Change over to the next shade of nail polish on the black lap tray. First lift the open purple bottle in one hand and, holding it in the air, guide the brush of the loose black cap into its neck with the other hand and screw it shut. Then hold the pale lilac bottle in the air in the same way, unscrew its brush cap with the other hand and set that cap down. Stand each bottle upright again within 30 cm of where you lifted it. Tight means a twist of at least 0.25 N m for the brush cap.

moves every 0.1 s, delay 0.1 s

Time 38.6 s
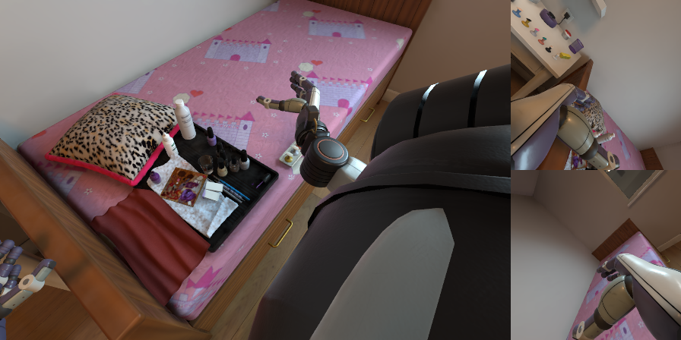C554 R514585371427504569569495573093t515490622i521603619m504605623r487605619l472601598e590589266 L421583274534497594591477466093t515510622i521397619m504395623r487394619l472399598e468604154

hold
Rm500499500
Ri498500500m500485501r500493502l500498501
Ri496500500m500461494r500464501l501481507
Ri495500500m501442477r501442485l504457503
Rm502448466r503438464l509439482
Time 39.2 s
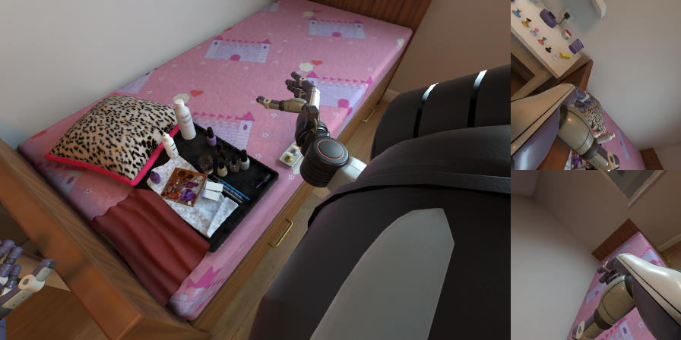C554 R514585371427504569569495573086t515490622i519603619m504579622r487584623l472591603e590589266 L421583274534497594591477466093t515510622i521397619m504395623r487394619l472399598e468604154

Rm502469470r504460461l509451468
Ri499500500m501488483r503483471l507473470
Rm501497493r501497489l503492483
Rm500499497r500499495
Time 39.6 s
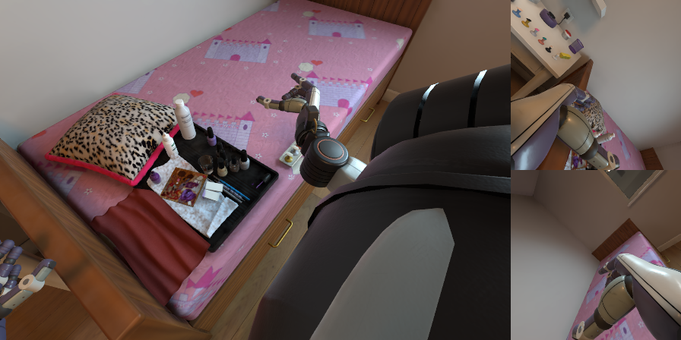C554 R514585371427504569569495573065t515490622i516603619m506537589r491532582l481534575e590589266 L421583274534497594591477466093t515510622i521397619m504395623r487394619l472399598e468604154

Rr500499497
Rl501500498 Li501500500r500508502l500502501
Rl501500499 Li502500500m501500500r500536501l501519507
Lm502500500r501558485l504543503
Lr503562465l509561482
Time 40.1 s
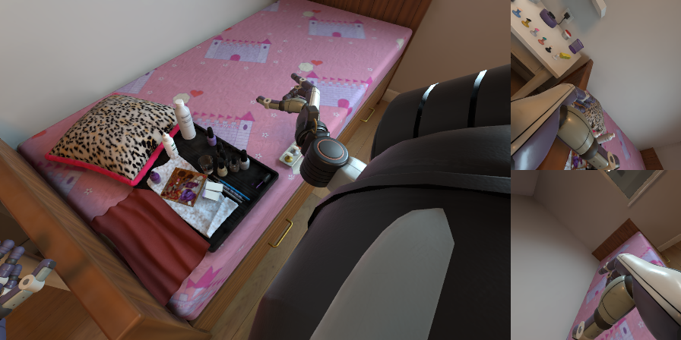C554 R514585371427504569569495573065t515490622i516603619m506537587r491532579l482532571e590589266 L421583274534497594591477466093t515510622i522397619m504395623r487405622l472403601e468604154

Li501500500r504540462l509549468
Lr503517471l507527470
Ll503508483
hold
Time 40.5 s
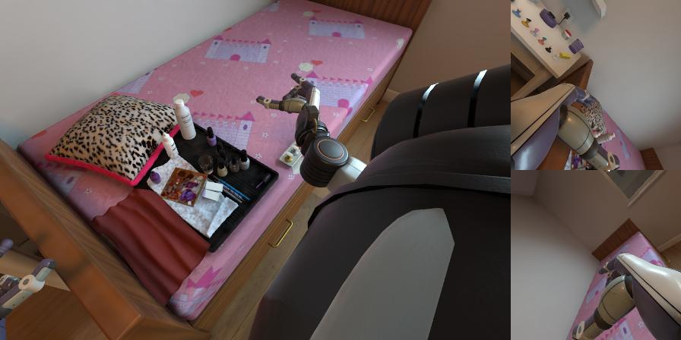C554 R514585371427504569569495573065t515490622i516603619m506537587r491532579l482532571e590589266 L421583274534498594591477466093t515510622i524397619m506395623r491467585l480465578e468604154

R493498499501496500500t500504500i500497501 L500500506500501502500t500496500i500503501m500504500r500501497l501501497
R482496498502490501500t500508500i500494502 L499500514500503505500t500493500i500506502m500507500
R474494498504486501500t500510500i499491503 L498501522499505507500t500490500i500509503m500510500
R470492496505484500500t500511500i499490503 L497501527498506509500t500489500i500508502m500511500
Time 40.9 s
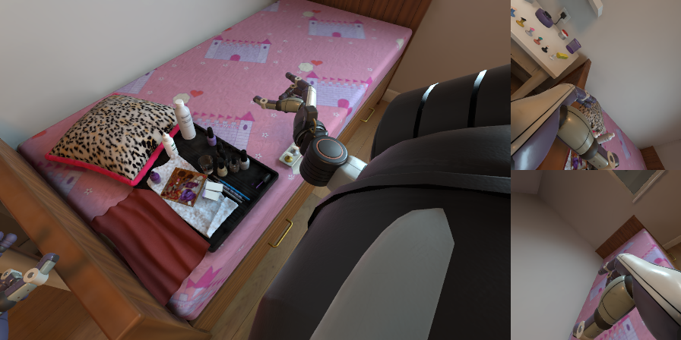C554 R510584370423502563563494577060t515494622i516601619m506537587r491532579l482532571e591589267 L421583277536499593591481464093t515506622i524399620m506398623r491469579l481468571e465605157

R470491494506484499500t500511500i499489502 L497501530499507510500t500489500i500509502m500511500
R471491493508484497500t500511500i500489502 L497501533499508510500t500488500i500509501m500511500
R473491491509485496500t500510500i500489501 L497501534499508511500t500490500i500510501m500511500
R475493489508485495500t500508500i500494501 L497501534499507511500t500493500i500511500m501512500
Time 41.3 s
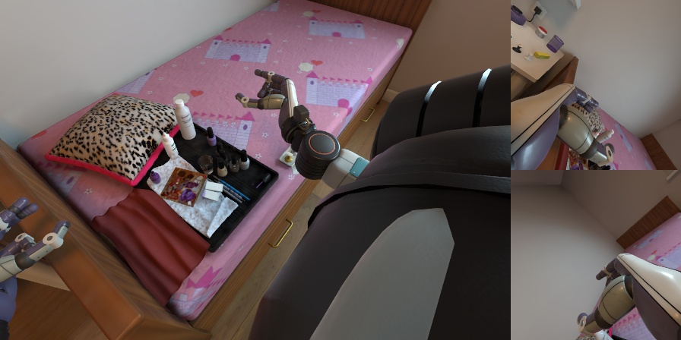C554 R496580367410499543542485589040t515507622i515588622m506536587r491532579l482532571e590589274 L420584291546506589589493455067t515493622i524410623m506412623r491469578l481468571e451606166

R476495488509485494500t500506500i500496500 L497501533498507511500t500494500i500511500m501512500
R477497488509486493500t500504500i500496500 L497501534498508511500t500495500i500510500m500505500
R478499487508486492500t500499500i500493500r500500499 L497501534499508511500t500495500i500505500m500504500
R479501487509486492500t501517496i502474496m500498497r500499496l501499497 L497500533499507511500t500494500i500503500
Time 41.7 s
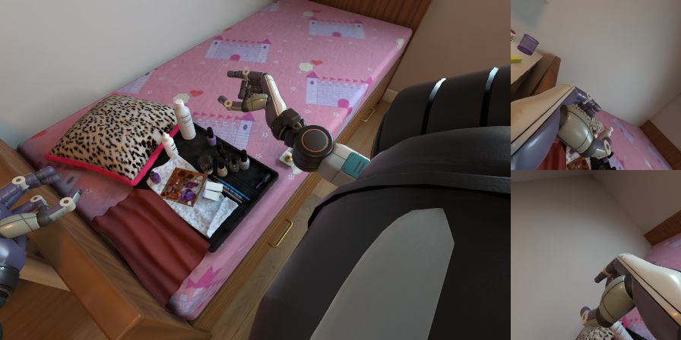C554 R484578361403503522520470593028t515515622i515580623m506536587r491532579l482532571e589590278 L419585306554517583583507444045t515484622i524424623m507425623r491469578l481468571e436603177

R481504487508487492500t500498500i500499500m500500501r500500499l501500500 L497500534499507511500t500498499i500504500m500506499r500500499
R483506486508487491500t500499500i500506500m500500501l500500501e487510499 L497500534499508511500t501481495i499513498m499513496r500501496l501500497
R485508487508487490500i499514501e493504505 L498500534498508512500t500502500i500501500m500499500r500500499l501500500
R486509488508488489500t500498500e499500511 L498501534498507511500t500501501i500497500m500496501
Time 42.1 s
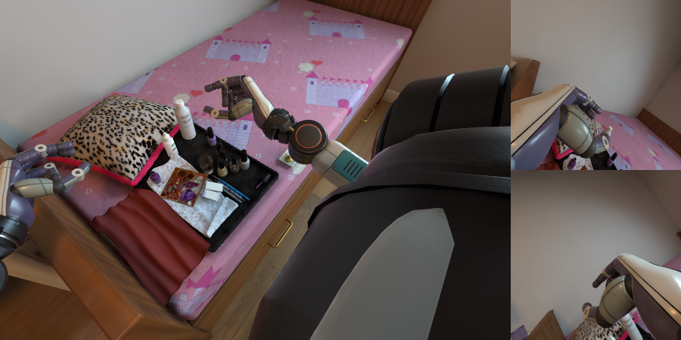C554 R476581354401515503496457590020t515519622i516572623m506536587r491531578l482532570e583595277 L418586321560527575573520435032t515477621i524430623m506431622r491469578l481468570e421595190

R487512488507488488500 L498500533499507511500
R489514489507489488500 L498500532498508511500r500500501
R491516490507490487500 L499500529497507511500
R493517491507490486500 L500501525496507511500
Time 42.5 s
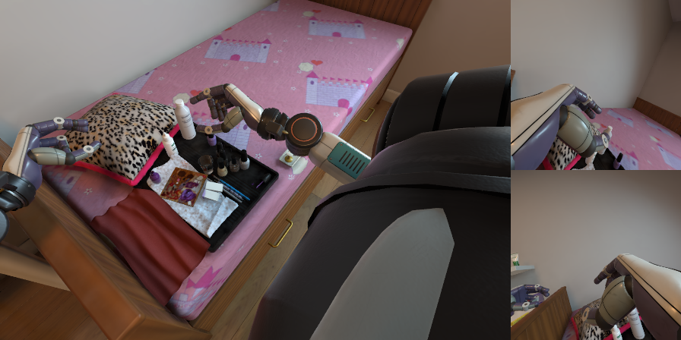C554 R470587349406533488472450582025t515517622i515578623m506536587r491532578l481532570e584593283 L417587336562540567561530426036t515478622i524428623m506427623r491469578l482468570e411586205

R496519492506490486500 L502501521494507511500
R497520494506491486500 L502499517494506510500
R499521495506492485500 L503499513493505510500
R502522497506492485500 L504499510492505510500
